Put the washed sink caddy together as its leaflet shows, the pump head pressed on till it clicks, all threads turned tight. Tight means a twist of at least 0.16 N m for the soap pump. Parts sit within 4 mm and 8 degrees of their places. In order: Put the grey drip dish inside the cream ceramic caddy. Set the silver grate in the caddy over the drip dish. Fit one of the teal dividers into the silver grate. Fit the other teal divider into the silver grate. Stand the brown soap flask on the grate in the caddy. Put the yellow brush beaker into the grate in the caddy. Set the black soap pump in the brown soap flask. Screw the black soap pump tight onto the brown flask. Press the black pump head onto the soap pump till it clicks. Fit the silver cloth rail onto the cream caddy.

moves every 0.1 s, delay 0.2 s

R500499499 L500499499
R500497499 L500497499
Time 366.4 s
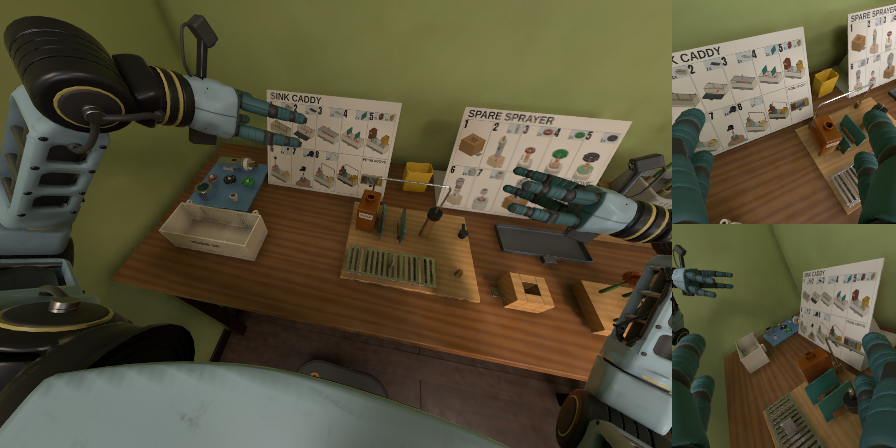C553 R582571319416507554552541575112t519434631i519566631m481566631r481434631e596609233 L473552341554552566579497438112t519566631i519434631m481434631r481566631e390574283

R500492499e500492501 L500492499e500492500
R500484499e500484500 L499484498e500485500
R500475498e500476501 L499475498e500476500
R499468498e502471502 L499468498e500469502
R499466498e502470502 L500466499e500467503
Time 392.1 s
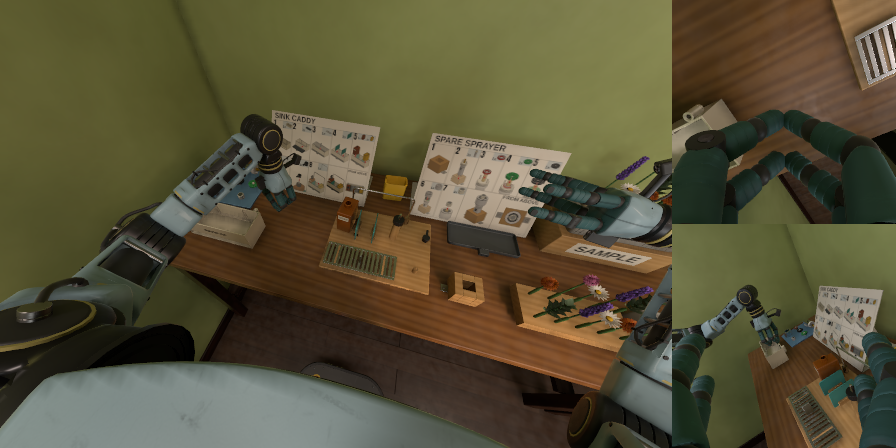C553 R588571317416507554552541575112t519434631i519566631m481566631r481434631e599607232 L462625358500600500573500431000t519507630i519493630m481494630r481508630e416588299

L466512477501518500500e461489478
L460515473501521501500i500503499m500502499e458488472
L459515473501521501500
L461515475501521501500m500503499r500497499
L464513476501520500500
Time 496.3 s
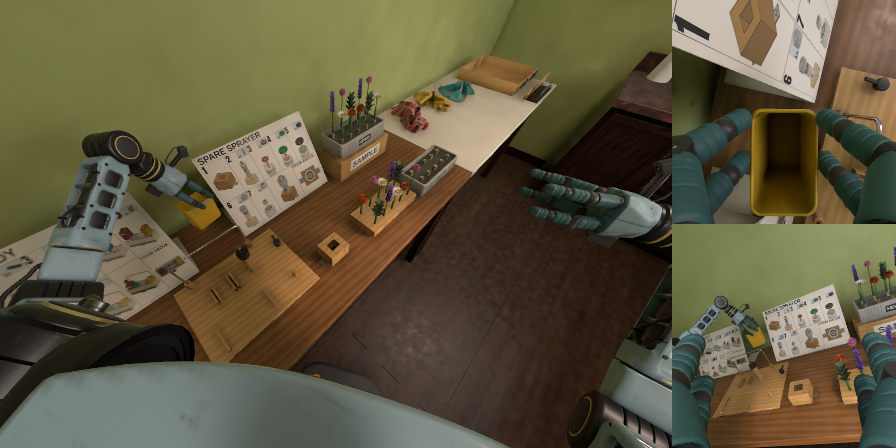C553 R589571317416507554552541575112t519434631i519566631m481566631r481434631e599607232 L402619362518593531585501448046t519531631i519469631m481467631r481533631e394591272

L562486473500485499500r500494499e503506497
L562490473500487499500r500493499e499499498
L555492475500489499500m500507499e494491502
L543493480500491499500e493487505
L531495486499494499500r500492499e494489506
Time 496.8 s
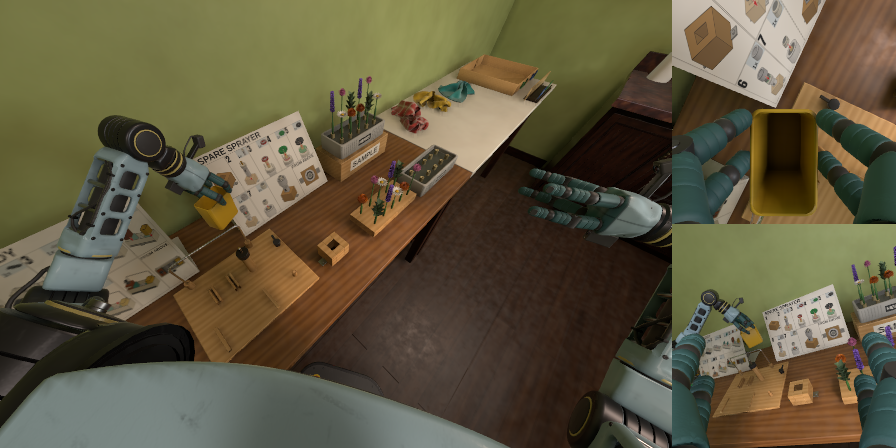C553 R589571317416507554552541575112t519434631i519566631m481566631r481434631e599607233 L425609352510593534595501468046t519531631i519469631m481467631r481533631e394593270

L518497491m500508499
hold
L503499497500499499500r500492499
hold
Lm500509499r500491499
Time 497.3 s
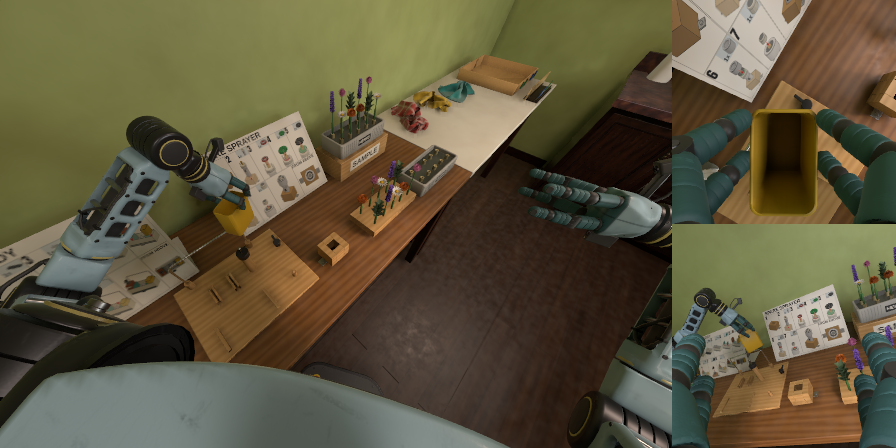C553 R589571317416507554552541575112t519434631i519566631m481566631r481434631e599607233 L435607348508594534597501475046t519531631i519469631m481468631r481532631e393590272

hold
hold
B500500504
Lm500510499r500490499 B499499513
B498499523
B498499532
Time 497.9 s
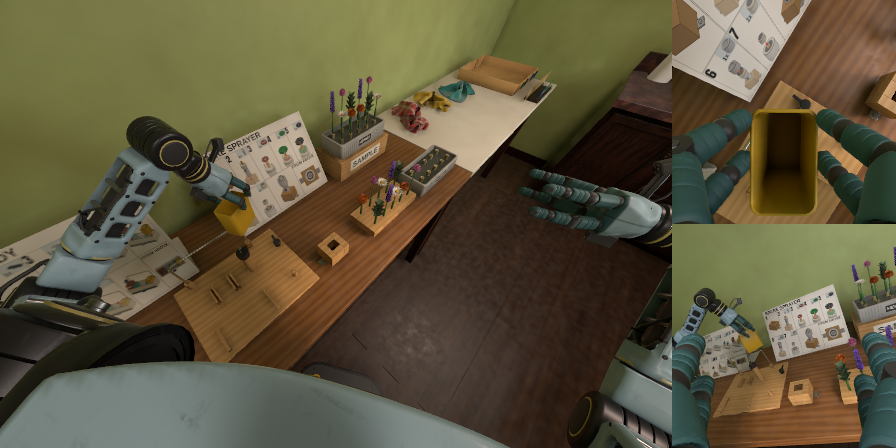C553 R589571317416507554552541575112t519434631i519566631m481566631r481434631e599607233 L436607347509593535597500475046t519531631i519469631m481468631r481532631e392590270

B497498541
B496497549
Lm500511498r500489498 B496497556
B496497563
B495497569
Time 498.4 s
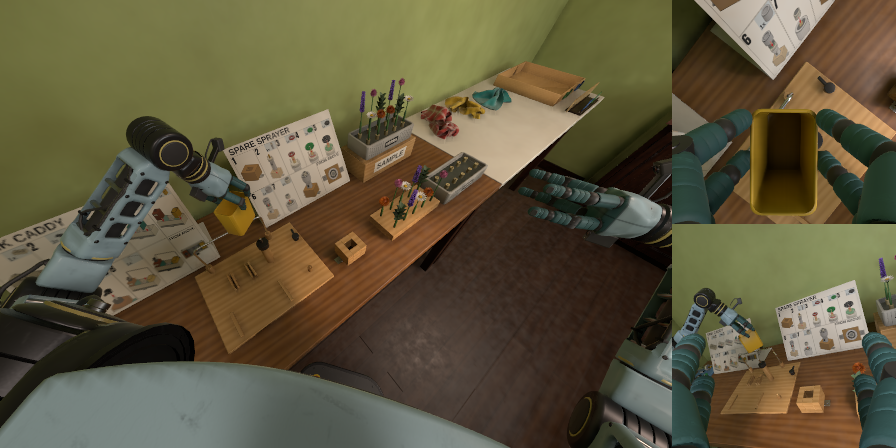C553 R589571317416507554552541575112t519434631i519566631m481566631r481434631e599607234 L436607347509593535597500475046t519531631i519469631m481468631r481532632e392590269

B494497573
B494496576
Lm500512498r500488498 B495496579
B495496581
Lm500512497 B494496581
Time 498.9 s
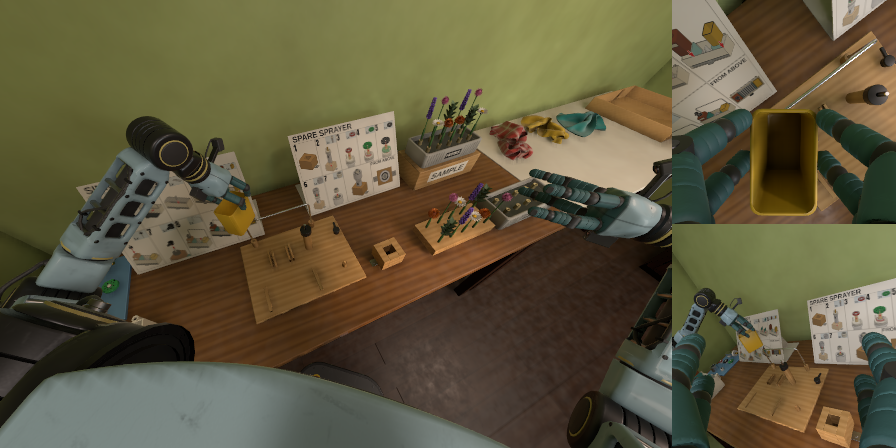C553 R589571317416507554552541575112t519434631i519566631m481566631r481434631e599607235 L436607347509593535597500475046t519531631i519469631m481468631r481532631e391590268

Lr500488497 B494496580
B494496578
Lm500512497 B495497574
Lr500487497 B495497570
Lm500513497 B495497564
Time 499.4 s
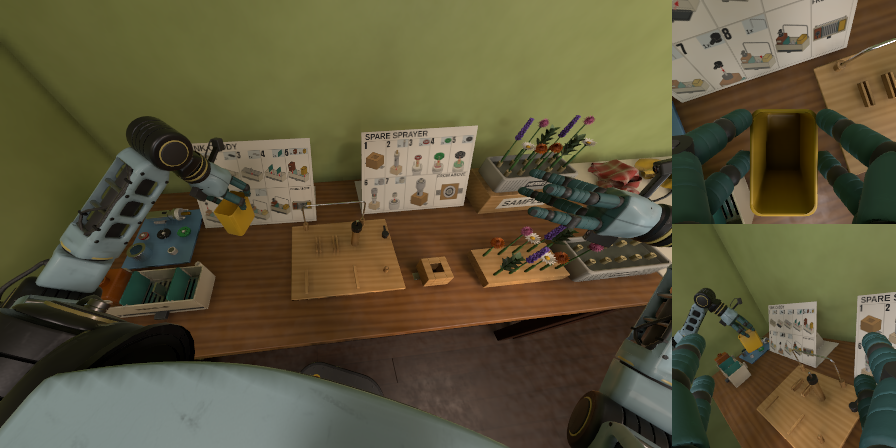C553 R589571317416507554552541575112t519434631i519566631m481566631r481434631e599607235 L436607347509593535597500475046t519531631i519469631m481468631r481532631e391590268

Lm500513498 B496497558
B497497551
Lm500514498 B497498544
Lr500487498 B497499535
B498499526
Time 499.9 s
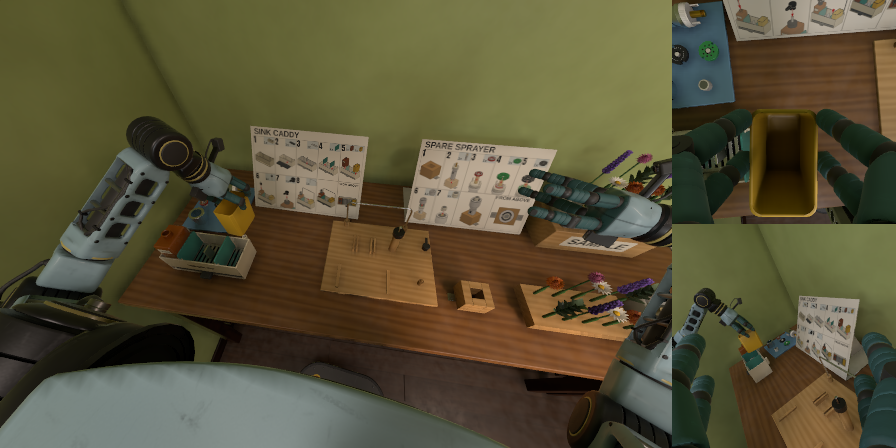C553 R589571317416507554552541575112t519434631i519566631m481566631r481434631e599607234 L436607348509593535597500475046t519531631i519469631m481468631r481532631e392590270

B499499516
Lr500486498 B499499507
Lm500514498
hold
Lm500515498
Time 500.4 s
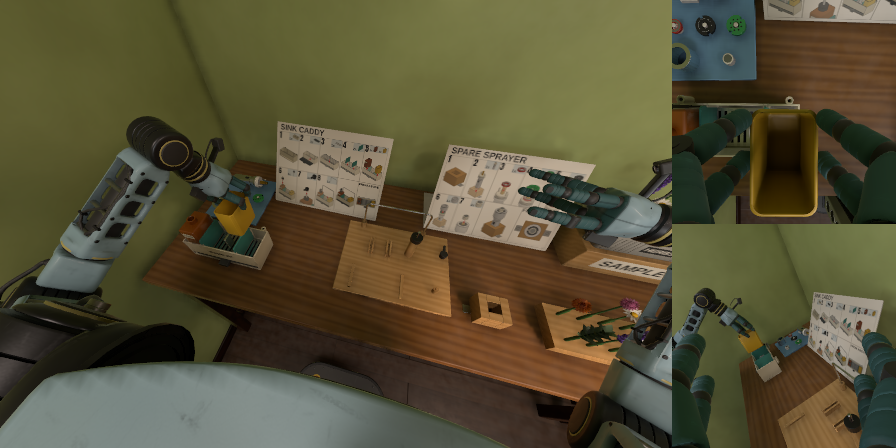C553 R589571317416507554552541575112t519434631i519566631m481566631r481434631e599607233 L436607348509593535597500475046t519531631i519469631m481468631r481532631e393590271

Lr500485497
Lm500515497
hold
hold
L499516498
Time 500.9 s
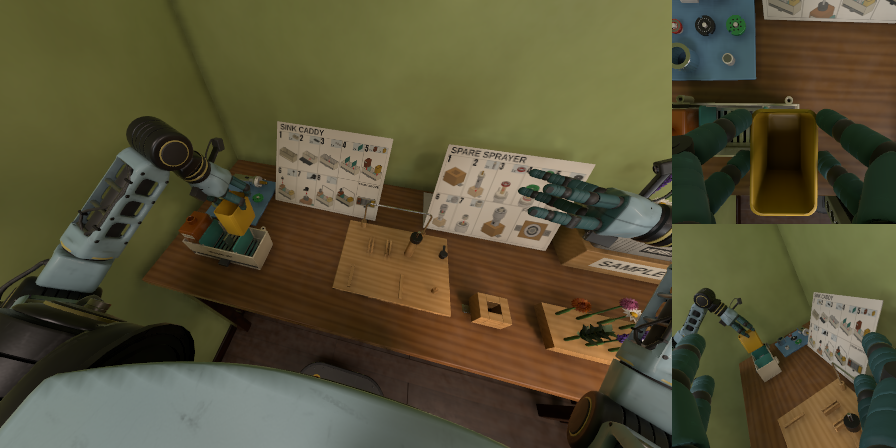C553 R589571317416507554552541575112t519434631i519566631m481566631r481434631e599607233 L436607347509593535597500475046t519531631i519469631m481468632r481532631e393590271

L498532498r500484497
L497541498
L497540498m500516496
L497532498
L498523498r500484496
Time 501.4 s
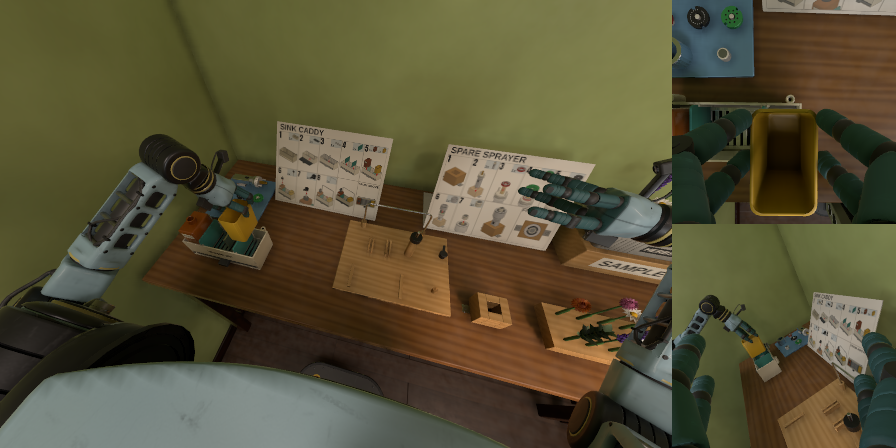C553 R589571317416507554552541575112t519434631i519566631m481566631r481434631e599607233 L435618348509593534597500475046t519531631i519469631m481468631r481532631e393593267

L499514498
Lr500483496
hold
hold
hold
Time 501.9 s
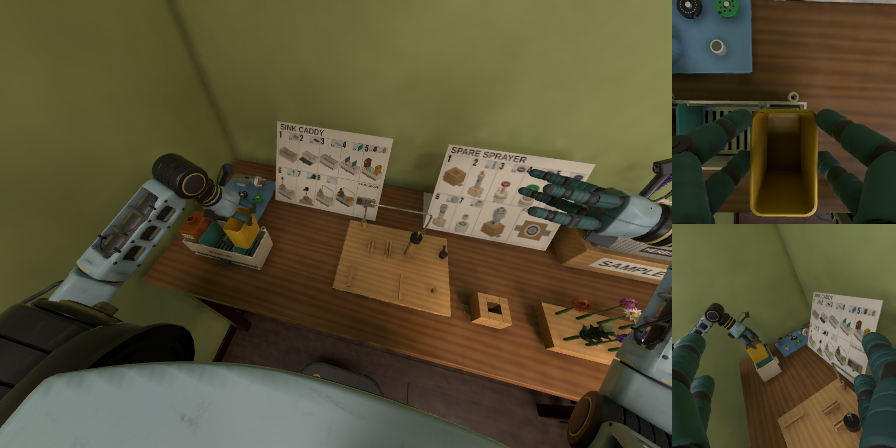C553 R589571317416507554552541575112t519434631i519566631m481566631r481434631e599607233 L434624347509593535597500475046t519531631i519469631m481468631r481532631e394595264

L500507498500501500500r500483496
L499516497
L499526497m500517496
L499531498
L500534498r500482496
L500534499
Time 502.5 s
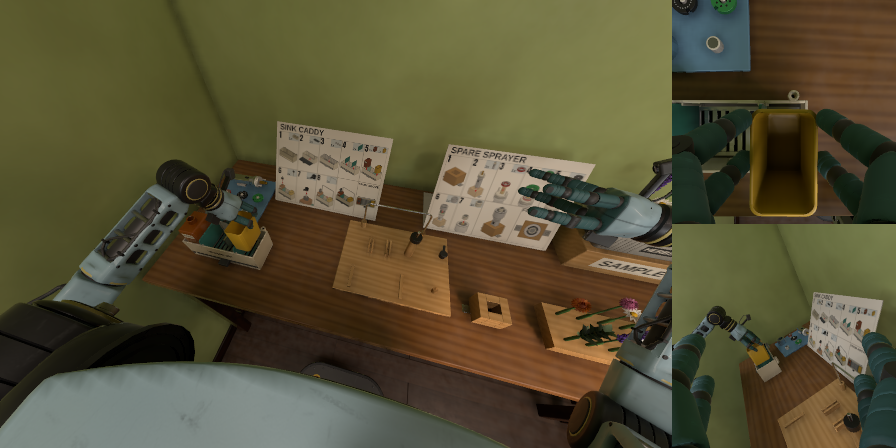C553 R589571317416507554552541575112t519434631i519566631m481566631r481434631e599607233 L434630347509593534597500475046t519531631i519469631m481468631r481532631e395597262

L500531498
L500525498
L500516498
L500508499
hold
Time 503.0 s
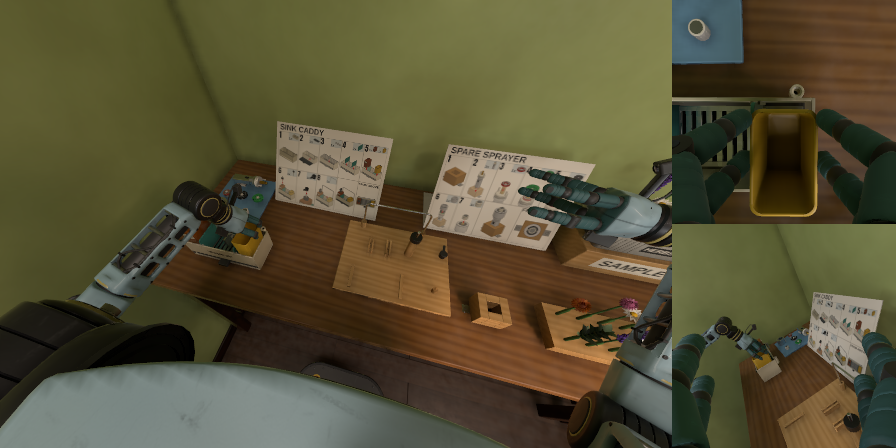C553 R589571317416507554552541575112t519434631i519566631m481566631r481434631e599607233 L434642347509594534597500475046t519531631i519469631m481468631r481532631e397600259

Lm500518495
Lr500481496
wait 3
Lt499500500
L499500499
hold
Lm500519496
Lr500480496
hold
hold
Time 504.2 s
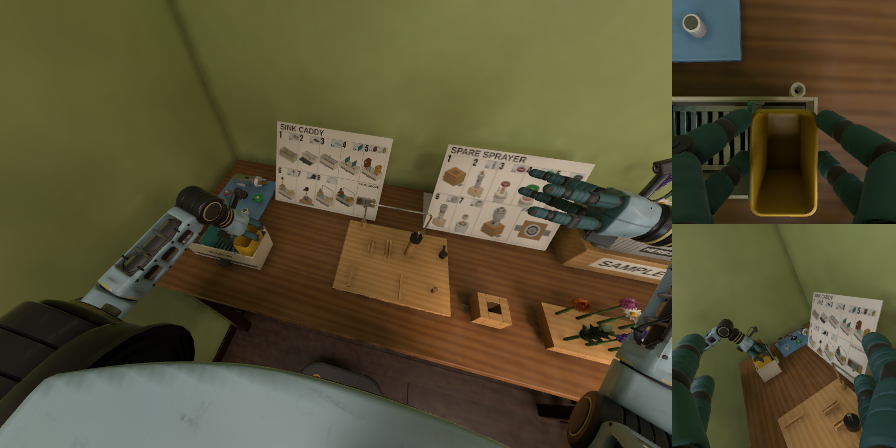C553 R589571317416507554552541575112t519434631i519566631m481566631r481434631e599607233 L434644347509593534597500474046t518531631i519469631m481468631r481532631e397600259

Lt500510500i500492500m500510498r500489498
Lt501512500m500509498r500491498
Lt501509500m500507499r500492498
Lt500502500m500506499r500494498
Lm500505499r500495499
Lt500498500m500504499r500496499
L500498499m500502500r500497500e498497503
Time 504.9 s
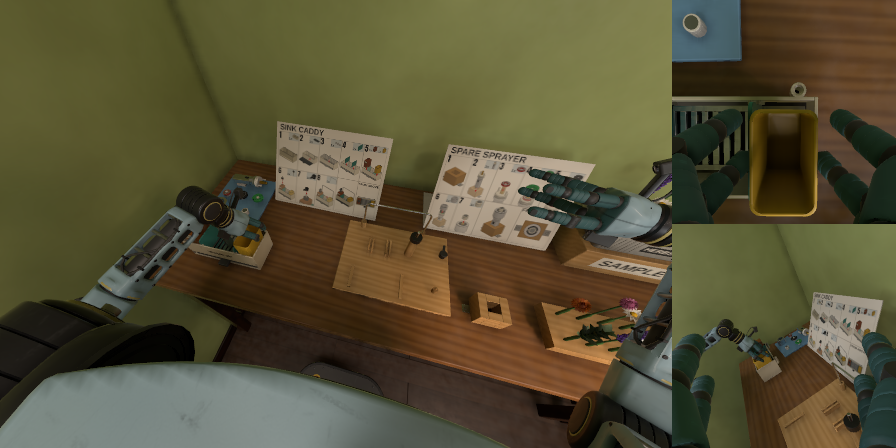C553 R589571317416507554552541575112t519434631i519566631m481566631r481434631e599607233 L434644347509593534597500475063t518540631i519461631m481467631r481532631e397600259

L500496499m500501500r500499500
L501486499m500501500r500499500
L503471499m500499500r500501500
L513465498501502499500t500495500i500505500m500501500r500499500
L530471498503504498500m500501500r500499500
L548482497505507497500t500495500i500505500m500501500r500500501
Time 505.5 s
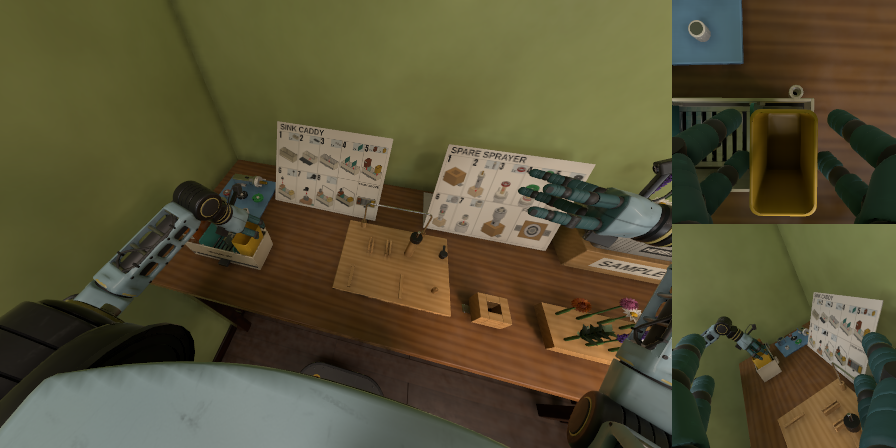C553 R589571317416507554552541575112t519434631i519566631m481566631r481434631e599607233 L435637347509593535597500474061t519539631i519462631m481466631r481534631e396598260

L561491496507508496500t500499500i500501500r500499500
L568496496508509495500t500493499i500510499m500511499r500489499
L571498495509510494500t500497500i500503500m500502500r500498500
L573499495509510493500t500492499i500512498m500511498r500489498
L573499495509510493500t500501500i500498500m500497500r500504500e530518513
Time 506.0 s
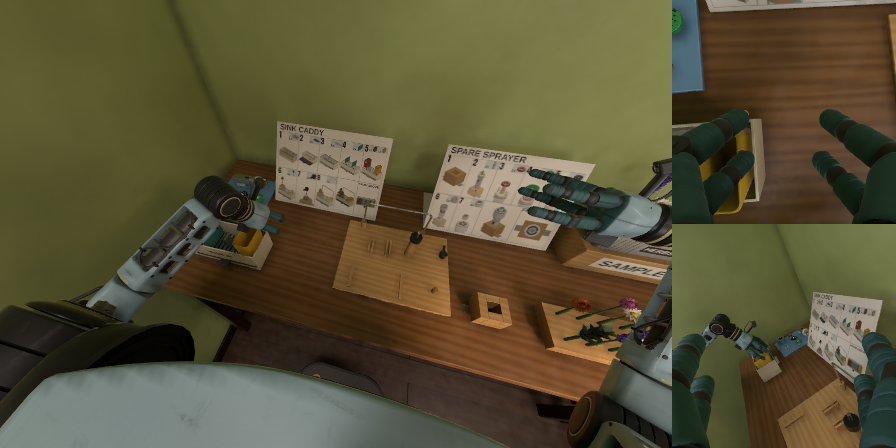C553 R589571317416507554552541575112t519434631i519566631m481566631r481434631e599607233 L458633346517589541593498464045t519531631i519470631m481472631r481528631e402603266

L574499495509510493500e532517514
L573499495509510494500i500495501r500506501
L573499495509510494500
L573499495509510494500
L573499495509511494500
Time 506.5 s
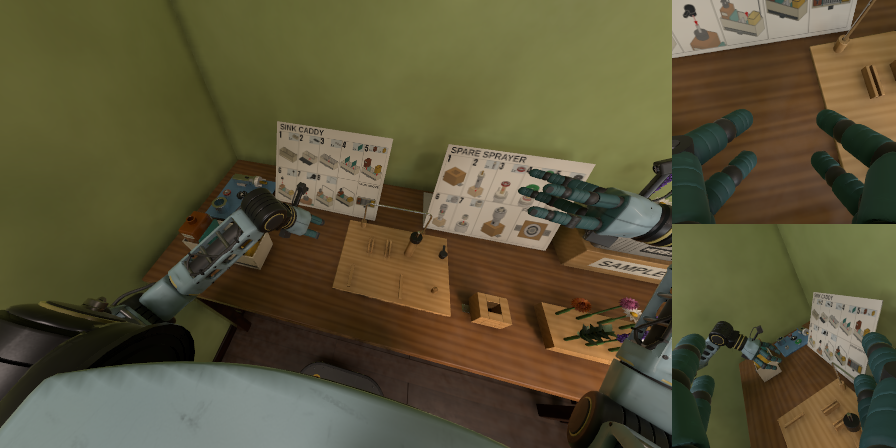C553 R589571317416507554552541575112t519434631i519566631m481566631r481434631e599607233 L487633345530582548588496452047t519532631i519469631m481470631r481531631e415610271

L573499495509511494500
L573499495509510493500e541508510
L573500495509510493500
L573500495509510493500
L572500495509510494500
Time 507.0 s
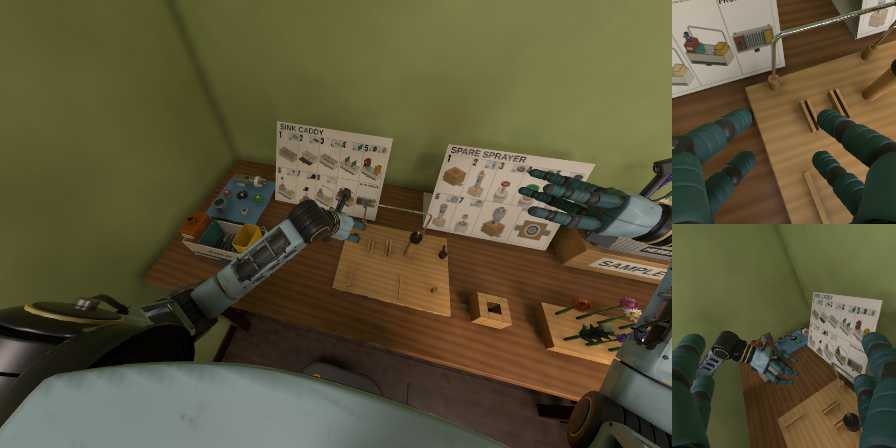C553 R588571317416507554552541575112t519434631i519566631m481566631r481434631e599607233 L517632344543574552580496440047t519532631i519468631m481469631r481531631e432615275

L572499495509510494500
L572499495509510494500e544496509
L569499496509510494500
L562500496508509494500
L551500496507508495500
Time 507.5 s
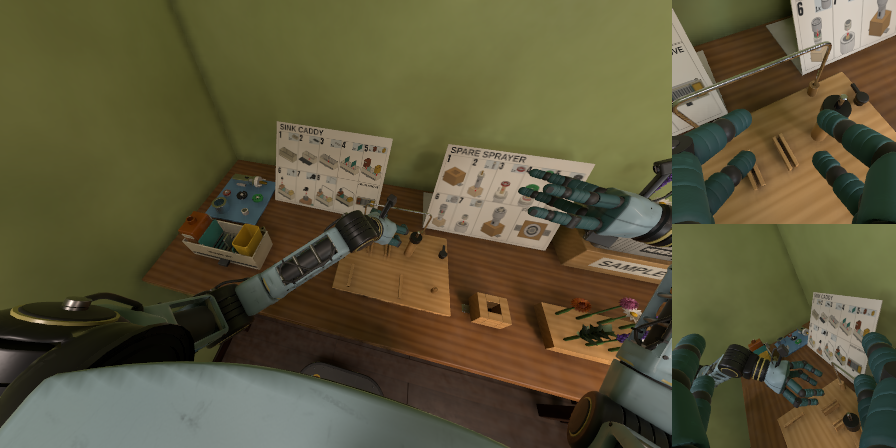C553 R588571317416507554552541575112t519434631i519566631m481566631r481434631e599607233 L546632343555564554571499430047t519532631i519468631m481469631r481531631e450615278

L538500496505506496500
L524500497
L512500498
L504500499501501499500
hold
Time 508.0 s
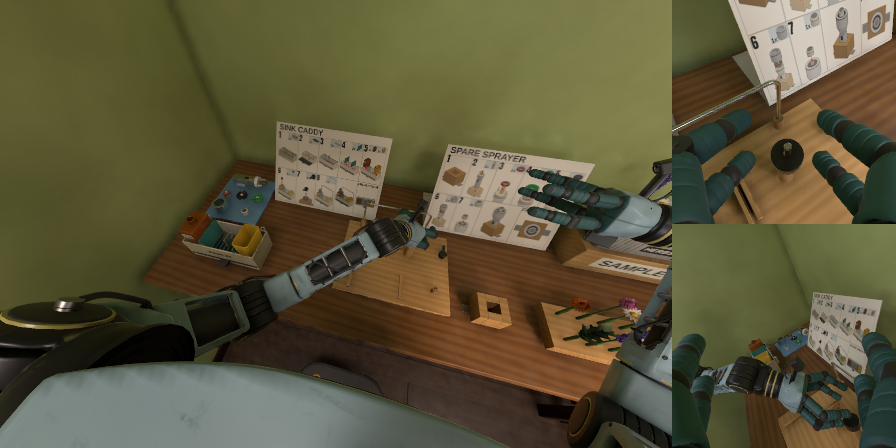C553 R588571317416507554552541575112t519434631i519566631m481566631r481434631e598607233 L562632342562558554566500425047t519532631i519468631m481469631r481531631e459613279

hold
hold
L499499499
hold
hold
L498499499
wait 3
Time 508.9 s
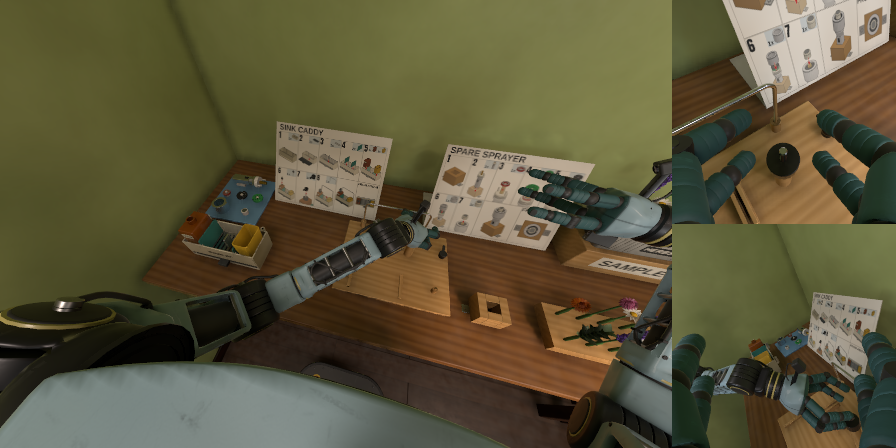C553 R588571317416507554552541575112t519434631i519566631m481566631r481434631e598607233 L562632342562557554565500424047t519532631i519468631m481469631r481531631e460613279

L502511503r500499500
L506523507t500495500i500508499m500508499r500491499
L506530507t500497500i500502500m500502500r500498500
L504529504t500492499i500511498m500511498r500489498e506498502
L501521501t500500501i500499500m500498500r500502500e502499502
L499511499500501500500t500501501m500497501e501499502
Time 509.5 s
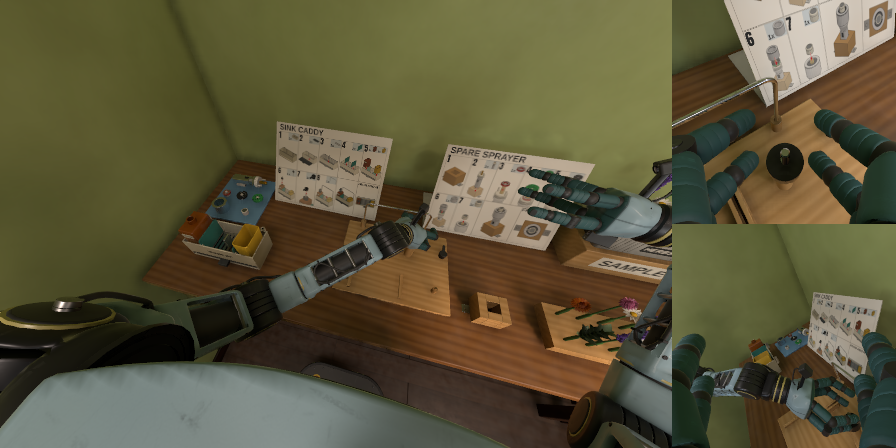C553 R588571317416507554552541575112t519434631i519566631m481566631r481434631e598607233 L564639344562557554565500424040t519529631i519472631m481473630r481527631e462612279

L498505499r500505501
Lt500495500i500503501m500503501r500497501
hold
Lm500505500r500495500
Lt500496499i500504499m500504499r500495499
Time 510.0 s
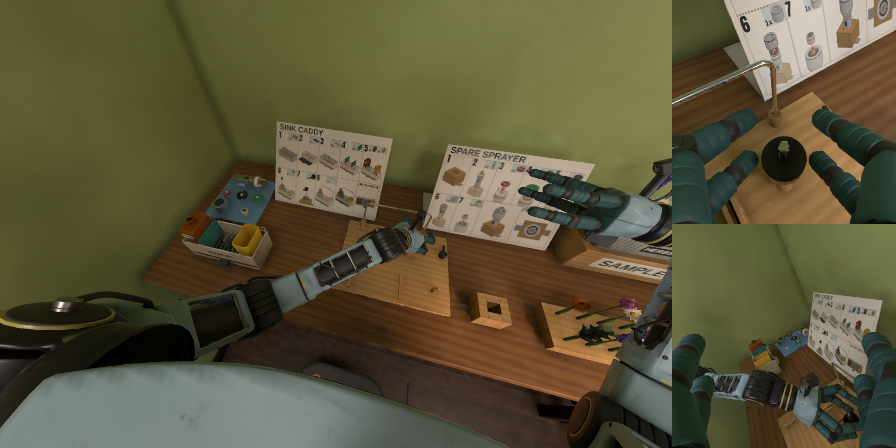C553 R588571317416507554552541575112t519434631i519566631m481566631r481434631e598607233 L564643344562557553565500424036t519526632i519473631m481473631r481527631e462612279

Lt500499500i500502500m500503500r500497500
Li500501500
Lt500501500m500503500r500497499
hold
Lr500496499
Lm500504499
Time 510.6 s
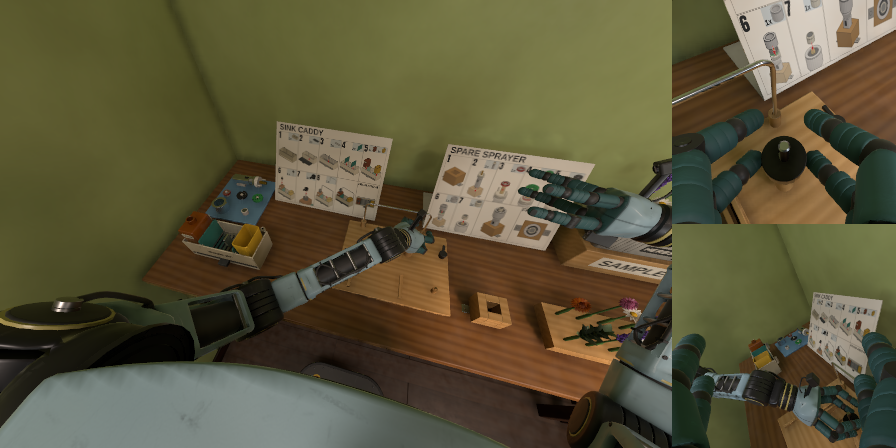C553 R588571317416507554552541575112t519434631i519566631m481566631r481434631e598607233 L564643344562557553565500424029t519522631i519477631m481476631r481525631e462612279

Lr500495499
hold
L499496499m500505499
L499491499r500495499
L499478499r500494499
L499466499
L498456500m500506499r500494499
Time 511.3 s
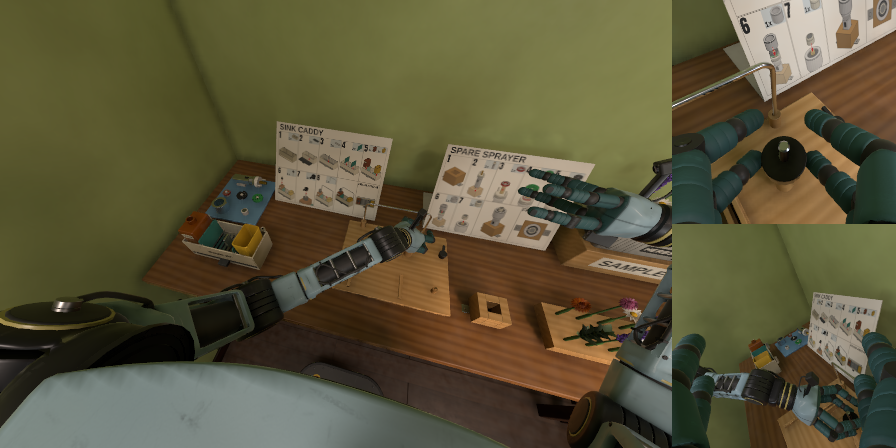C553 R588571317416507554552541575112t519434631i519566631m481566631r481434631e598607233 L564642344562557553565500424029t519523631i519477631m481476631r481524631e462612279

L498450500r500494499e502493512
L499448500r500493499e504491514
L497449499r500493498e504491514
L484455500500499500500m500507498e495495511
L467463501
